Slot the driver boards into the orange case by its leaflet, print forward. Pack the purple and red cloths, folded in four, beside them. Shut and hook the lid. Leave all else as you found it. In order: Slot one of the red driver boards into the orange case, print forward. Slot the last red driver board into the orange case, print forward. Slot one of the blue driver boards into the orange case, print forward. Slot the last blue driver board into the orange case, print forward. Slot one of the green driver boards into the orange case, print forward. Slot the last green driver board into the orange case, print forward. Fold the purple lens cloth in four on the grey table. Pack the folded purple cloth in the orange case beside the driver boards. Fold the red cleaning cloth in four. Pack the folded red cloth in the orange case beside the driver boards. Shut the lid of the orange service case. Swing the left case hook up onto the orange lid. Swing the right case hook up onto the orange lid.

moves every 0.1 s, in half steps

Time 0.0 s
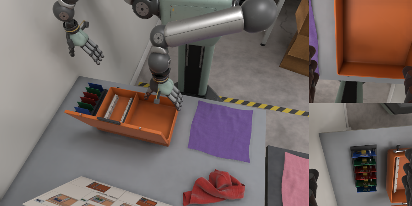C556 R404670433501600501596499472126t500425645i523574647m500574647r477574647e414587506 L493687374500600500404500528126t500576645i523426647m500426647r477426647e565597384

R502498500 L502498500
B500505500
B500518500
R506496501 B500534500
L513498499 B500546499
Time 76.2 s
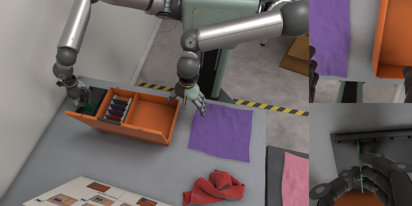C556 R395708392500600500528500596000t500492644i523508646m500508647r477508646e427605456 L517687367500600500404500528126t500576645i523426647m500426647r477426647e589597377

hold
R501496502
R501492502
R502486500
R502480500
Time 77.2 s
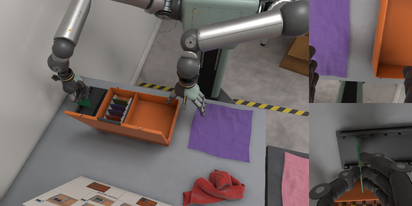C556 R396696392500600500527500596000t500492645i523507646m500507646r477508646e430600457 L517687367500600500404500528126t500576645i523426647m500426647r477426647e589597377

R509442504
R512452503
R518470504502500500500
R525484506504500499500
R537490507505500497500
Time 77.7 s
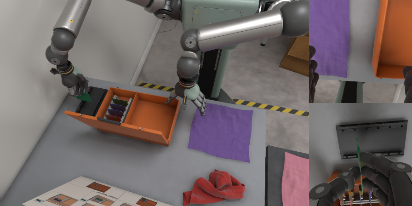C556 R400687393500600502528498596000t500492645i523507646m500507646r477508646e433595459 L517687367500600500404500528126t500576645i523426647m500426647r477426647e589597377

R549494509505500497500
R557496511504500499500
R561494512504500499500e500498508
R559496512505500497500
R559498512505500497500
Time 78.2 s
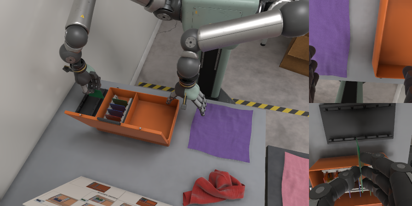C556 R415687396502600506527494596000t500492645i523507646m500507646r477508646e433593462 L517687367500600500404500528126t500576645i523426647m500426647r477426647e589597377

R557498511505500497500
R559500512504498499500
R559500512504498499500
R559500512507500497500
R559502512
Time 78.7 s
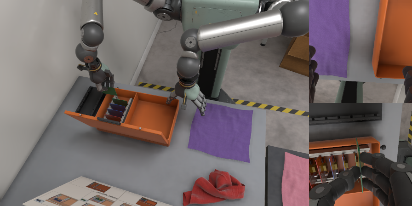C556 R430687399503599511527488596000t500492645i523507646m500507646r477508646e435591463 L517687367500600500404500528126t500576645i523426647m500426647r477426647e589597377

R553504510505500497500
R547506509505500497500
R536508506505500497500
R525512506
R518520504
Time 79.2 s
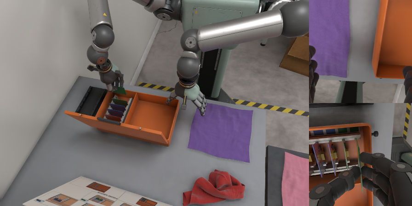C556 R439690401504599515527485595000t500492645i523507646m500507646r477508646e435591462 L517687367500600500404500528126t500576645i523426647m500426647r477426647e589597377

R514532503
R509534504
R505530503
R504522501500500500500
R504514501
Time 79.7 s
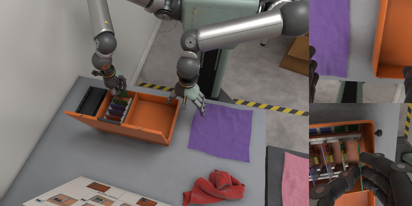C556 R441698402505599515526484595000t500492645i523507646m500507646r477508646e433594460 L517687367500600500404500528126t500576645i523426647m500426647r477426647e589597377

R502506500
hold
R501498502
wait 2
R504498501
R504498499
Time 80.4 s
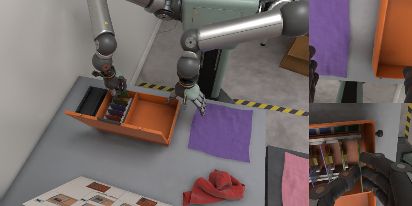C556 R441699402505599515526484595000t500492645i523507646m500507646r477508646e433595459 L517687367500600500404500528126t500576645i523426647m500426647r477426647e589597377

R504500499
R504504501500502500500
R504506501
R502506500
R501506502
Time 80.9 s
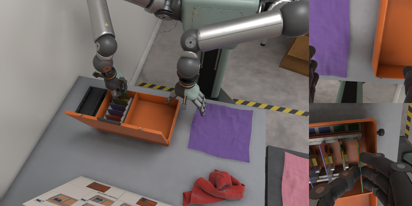C556 R441700401505599515527484595000t500492645i523507646m500507646r477508646e432596458 L517687367500600500404500528126t500576645i523426647m500426647r477426647e589597377

R501506502
R503508503t500507498i500497499m500495498r500495498
R503508503
R503510505
R503510505
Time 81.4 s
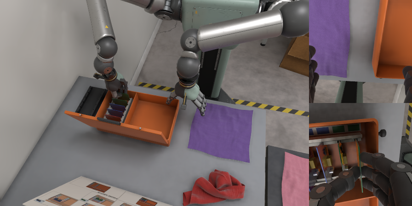C556 R441703402505599515527484595000t500492645i523508646m500507646r477507646e432597458 L517687367500600500404500528126t500576645i523426647m500426647r477426647e589597377

R503512505
R503512503
R501510502
R501508502
R502506500
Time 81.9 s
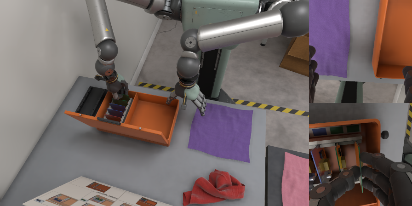C556 R441707402505599515527484595000t500492645i523508646m500507646r477507646e431598457 L517687367500600500404500528126t500576645i523426647m500426647r477426647e589597377

R504504501
hold
R501502502
hold
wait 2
R501498504t500505498i500497499m500496499r500497499
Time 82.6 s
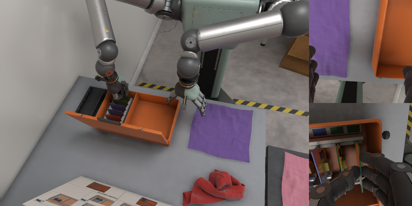C556 R441707402505599515527484595000t500492645i523508646m500507646r477507646e431598456 L517687367500600500404500528126t500576645i523426647m500426647r477426647e589597377

R501496504t500501500i500499500m500499500r500499500
Rt500499500i500501500m500501500r500501500
R503494503
Rt500499500i500501500m500501500r500501500
R502494500i500502500m500501500r500501500
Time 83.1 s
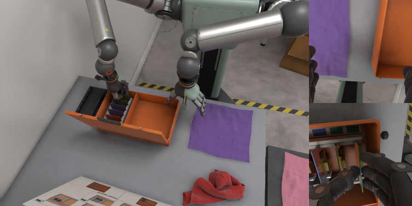C556 R441706402505599515527484595001t500490646i523509647m500509647r477509647e431598457 L517687367500600500404500528126t500576645i523426647m500426647r477426647e589597377

Rt500497500i500504500m500504500r500503500
Rt500496500i500504500r500504500
Ri500502500r500503500
Rt500497499m500501500r500501500
hold
R503496503
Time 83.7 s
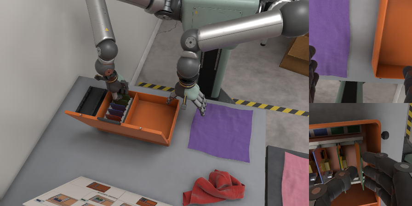C556 R441706402505599515527484595008t500486645i523512646m500512647r477512647e431598457 L517687367500600500404500528126t500576645i523426647m500426647r477426647e589597377

R504488501
R502478500
R502470500498500501500
R502468500493500503500e498496518
R502472499491500504500t500501500
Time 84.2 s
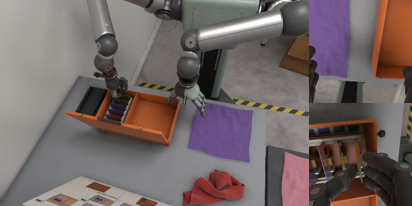C556 R441701402504599513527487595009t500486645i523512646m500512647r477512647e431596460 L517687367500600500404500528126t500576645i523426647m500426647r477426647e589597377

R501476496487498503500
R498480491486498505500
R498484491486500505500
R498490491489500504500
R499494494493500503500
